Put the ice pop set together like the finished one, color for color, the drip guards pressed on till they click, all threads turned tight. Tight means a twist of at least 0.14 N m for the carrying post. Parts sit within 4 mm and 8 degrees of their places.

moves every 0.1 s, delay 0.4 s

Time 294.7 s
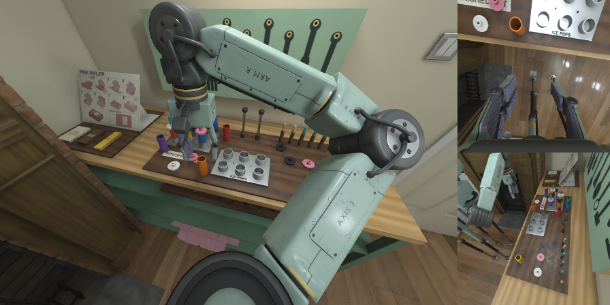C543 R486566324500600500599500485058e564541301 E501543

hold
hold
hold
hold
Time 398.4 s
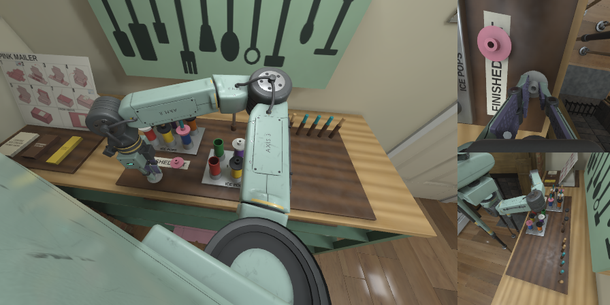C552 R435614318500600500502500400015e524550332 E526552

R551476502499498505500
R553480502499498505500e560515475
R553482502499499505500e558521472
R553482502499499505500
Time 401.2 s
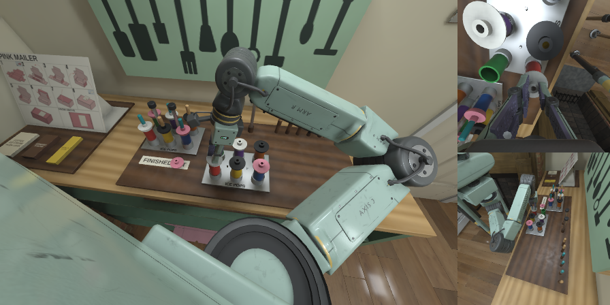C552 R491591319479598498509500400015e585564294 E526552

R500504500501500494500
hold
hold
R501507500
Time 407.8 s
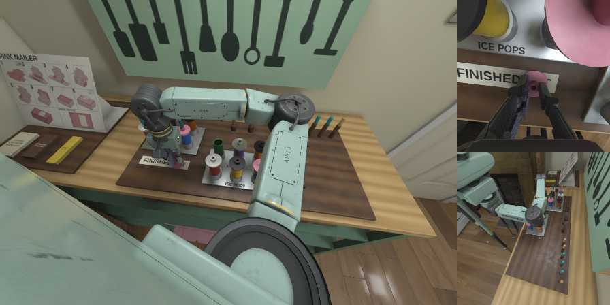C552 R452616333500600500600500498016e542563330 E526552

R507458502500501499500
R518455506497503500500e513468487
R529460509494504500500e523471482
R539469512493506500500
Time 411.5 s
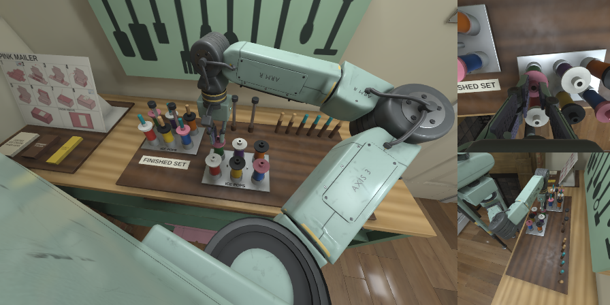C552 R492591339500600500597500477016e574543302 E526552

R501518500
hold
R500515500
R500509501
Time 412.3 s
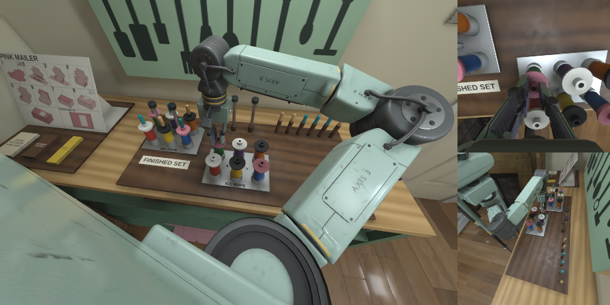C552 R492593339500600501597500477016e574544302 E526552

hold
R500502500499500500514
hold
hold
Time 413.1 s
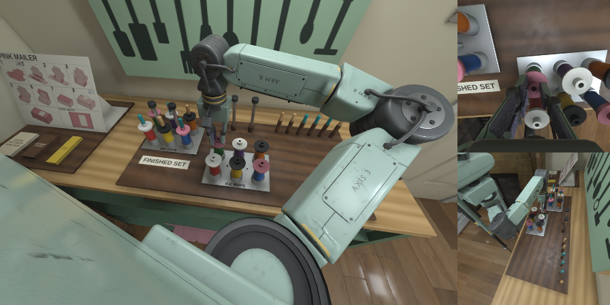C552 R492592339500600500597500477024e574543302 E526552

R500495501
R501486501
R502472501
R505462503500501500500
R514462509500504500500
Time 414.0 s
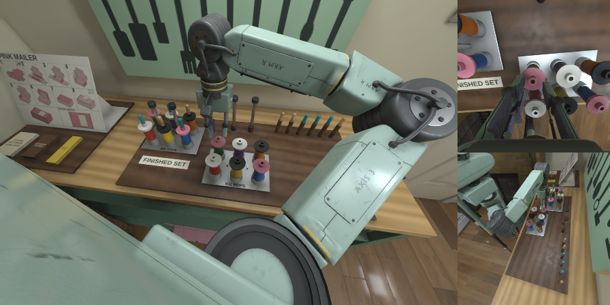C552 R493582339500600500597500477030e573539300 E526552

R546508528500514500500
R545509526500514500500
R545510527500514499500
R544510527501514499500
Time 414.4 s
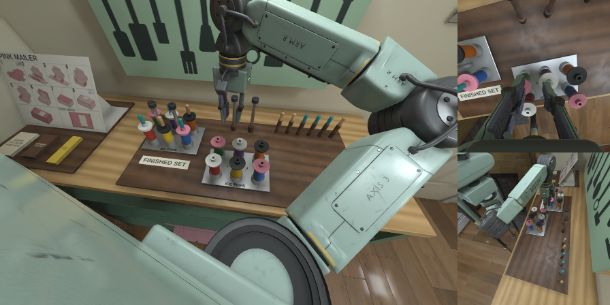C552 R506574347500600500593500464030e576537295 E526552

R544510527501514500500
R545509527501514500500
R545510527500514499500
R543510527500513499500
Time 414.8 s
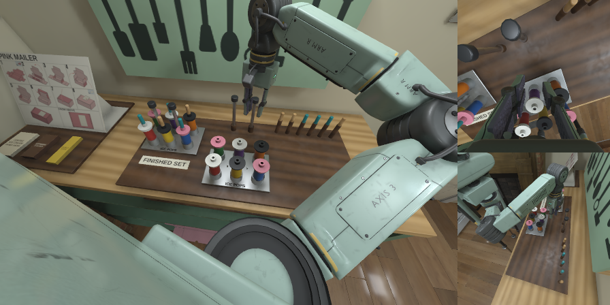C552 R525578359500600499584500445030e580541292 E526552

R539509525501512499500
R529508518501509499500
R519507512501506499500
R507504506
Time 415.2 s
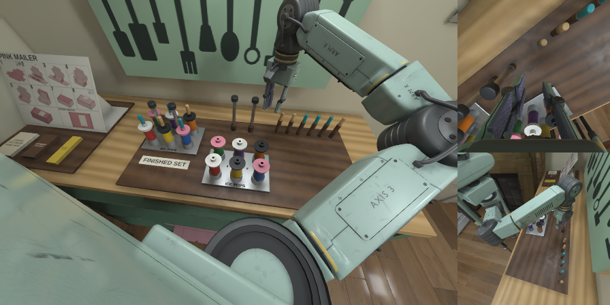C552 R544582370499600499571500430030e582544291 E526552

hold
R500500500500500500500
R500500500
hold
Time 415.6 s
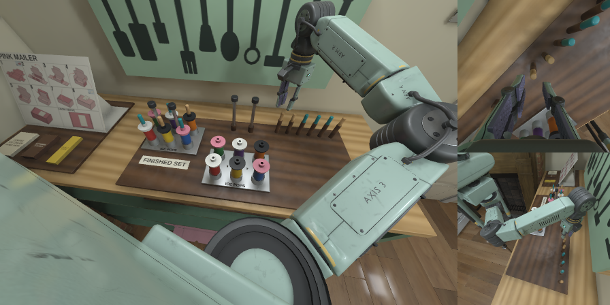C552 R557585377500600499561500421030e581546294 E526552

hold
hold
R500506500
R500513500
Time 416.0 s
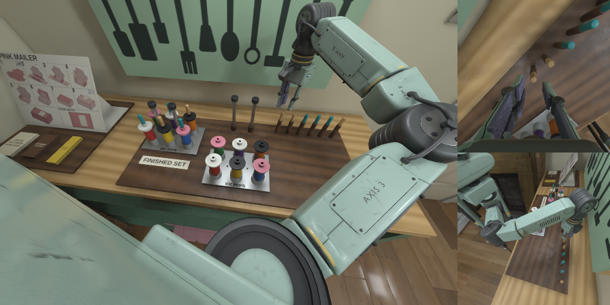C552 R558585378500600500560500420030e581546294 E526552

R500524500
R499530500
R499527500
R500518500500500500470
R500509500
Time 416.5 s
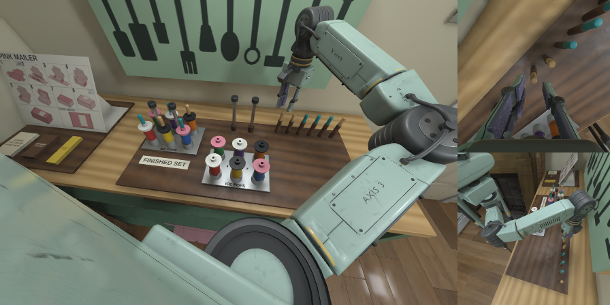C552 R558588378500600500560500420030e582547294 E526552

R500504500
hold
hold
hold
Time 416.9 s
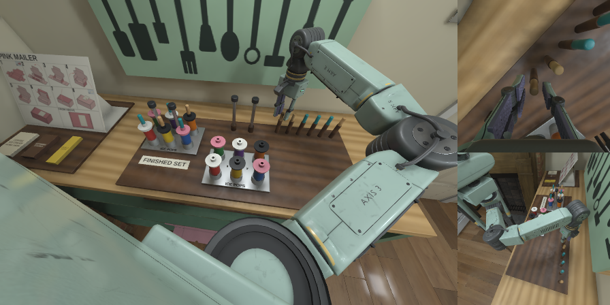C552 R557598378500600500560500420029e584552293 E526552

R500492500
R500483500
R500468500
R500459500
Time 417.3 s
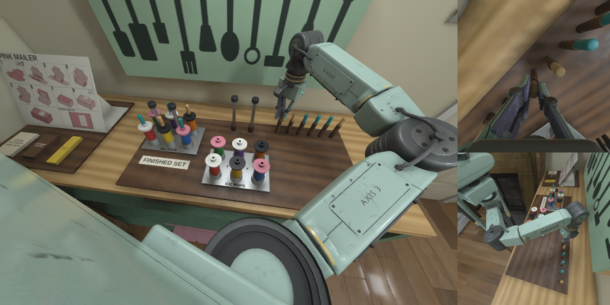C552 R557599378500600500560500420012e584553293 E526552

R499458500
R496462498
R486472492
R475481485
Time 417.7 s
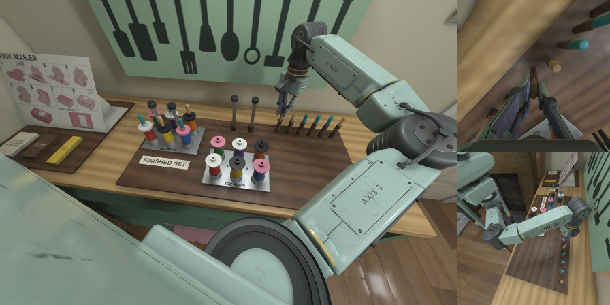C552 R557592378500600500560500420011e583550293 E526552

R465489478
R457491474e500487491
R454493472
R454493472
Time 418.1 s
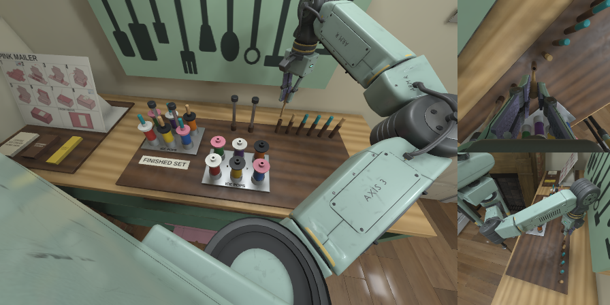C552 R555577377500600500560500420011e579542294 E526552

R455493473
R454493472
R453493472
R455493473
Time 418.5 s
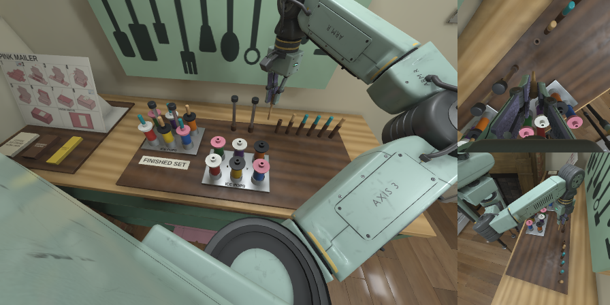C552 R538573367501600500560500420011e579537290 E526552

R455493474e490494509
R455493473e489500515
R457494474e487497514
R461496477e487499515
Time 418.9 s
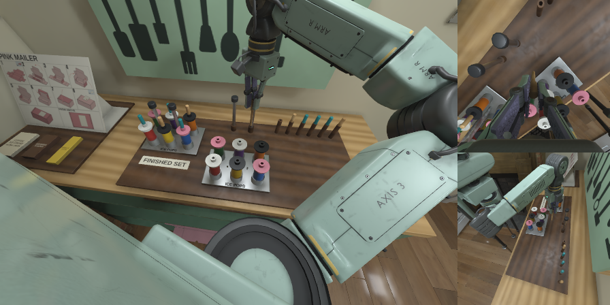C552 R519570355501600500560500420011e577533290 E526552

R473502484e492506515
R485507491e497511513
R494506497e500508507
R498502499e500503503
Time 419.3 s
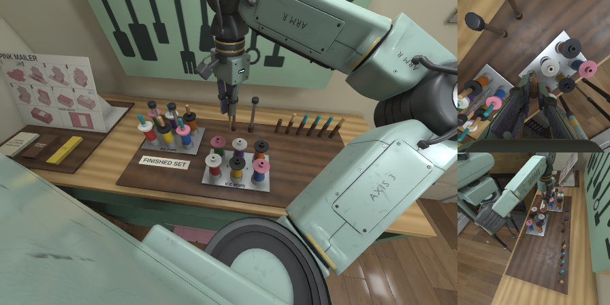C552 R501567344501600500560500420011e572530294 E526552

hold
hold
R500503500
R500507499
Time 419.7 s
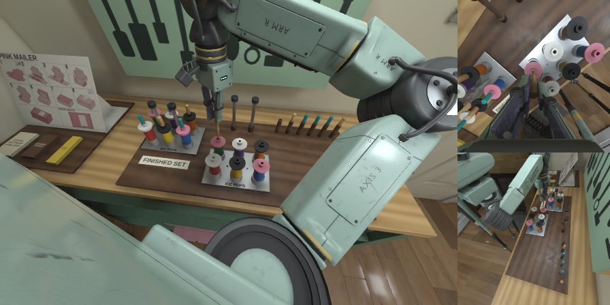C552 R493568339500600500560500420011e569533299 E526552

R500513499
R500520500
R501531501
R501538501
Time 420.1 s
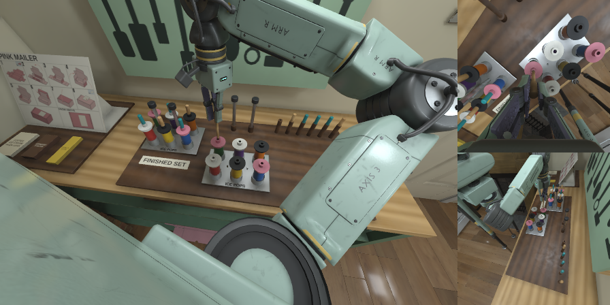C552 R493569339500600500560500420011e570533300 E526552

R501535500
R500523500
R500512500
R500505500500500500515
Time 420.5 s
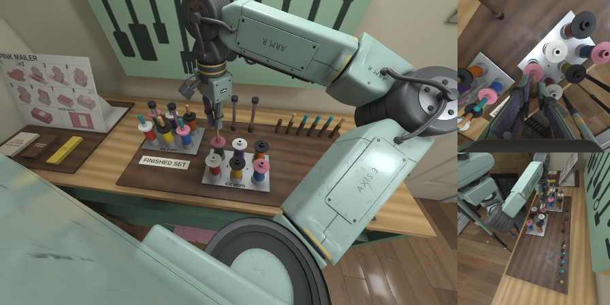C552 R493577339500600500560500420011e571537300 E526552

hold
R500501501
hold
hold
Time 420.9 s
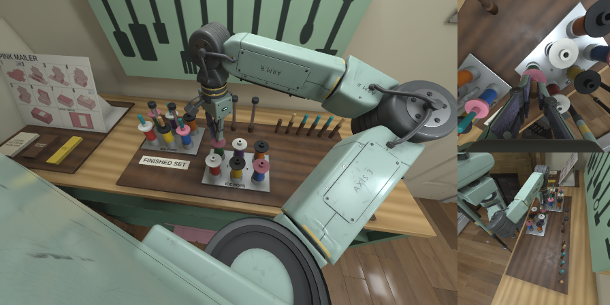C552 R493588339500600500560500420011e573541301 E526552

hold
R500491500
R500482500500500500504
R501473500
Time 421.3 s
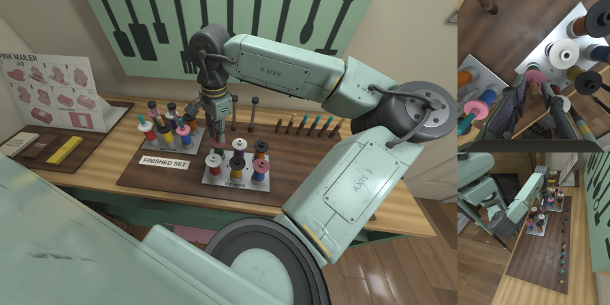C552 R493588339500600499560500420026e573542301 E526552

R503469501500501500500
R514476506500503500500
R527487511500505500500
R541498517500507500500
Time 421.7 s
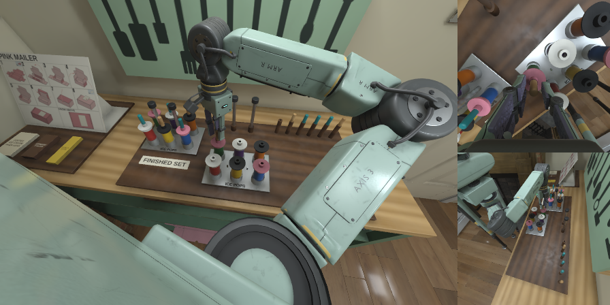C552 R493585339500600500560500420026e573540301 E526552

R549504520500509500500
R552507521500510500500
R554507522500510499500
R554507522500509499500
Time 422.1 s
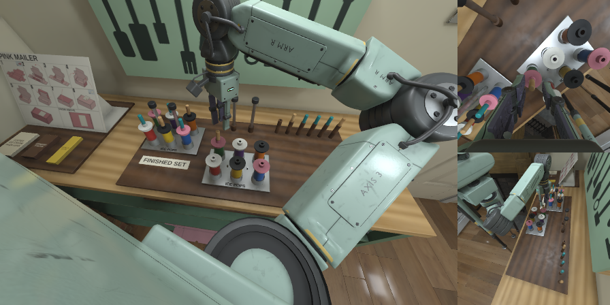C552 R499575342500600500557500418031e574537298 E526552

R553507521500509499500
R553507521501510499500
R553506521501510499500
R553506522500510499500
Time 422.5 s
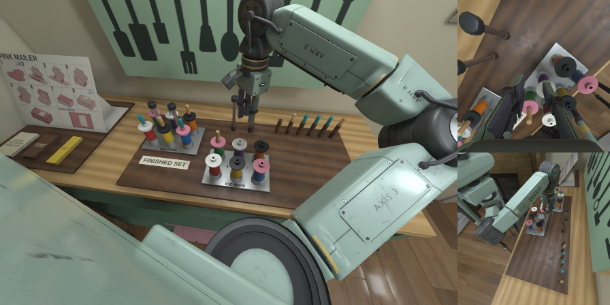C552 R520577350499600499545500411030e582542290 E526552

R553506522500510499500
R553507522501509500500e500495496
R553507522501509500500e497488497
R552506522501510499500
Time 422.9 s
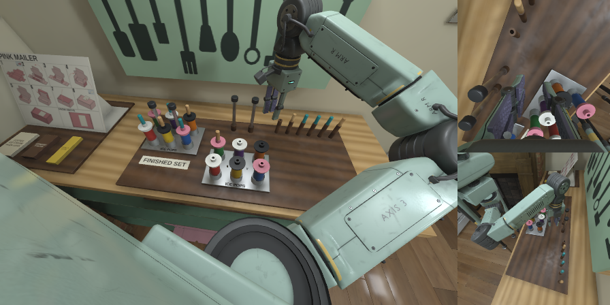C552 R542580359500600500533500406030e586546285 E526552

R548506521501509499500
R537507516501507499500
R524506511501504499500
R511503506501502499500
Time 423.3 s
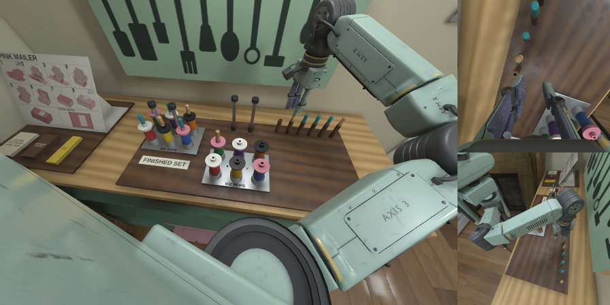C552 R565582368499600499520499402030e586545284 E526552

hold
hold
hold
hold
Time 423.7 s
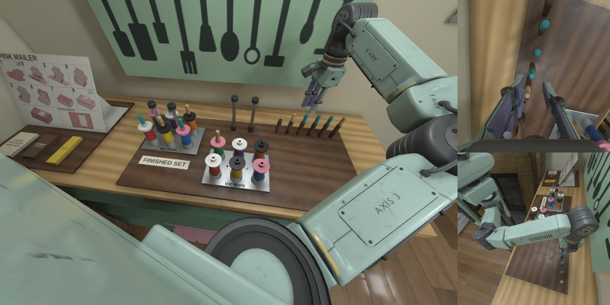C552 R581585374499600499509500400030e585546287 E526552

hold
R499506500
R499513500
R500524500
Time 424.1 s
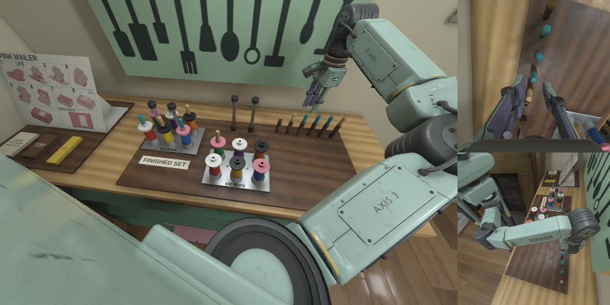C552 R581585375500600500509500400030e585546287 E526552

R500530500
R500527500
R500519500500500500470
R500510500
